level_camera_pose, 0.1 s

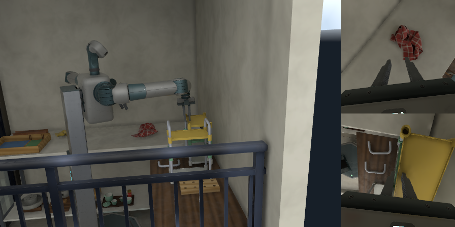R 94 654 2121, 5 100 0, 100 -5 8, 22. L -438 648 2533, 29 90 32, 75 0 -66, 46. Base. Camera 972, -1 27 96, 100 5 0
R523664780505600500600495508022 L391662883529590532575500434046 B500500500

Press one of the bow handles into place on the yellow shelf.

R523661780 L392663882529590532575499433046
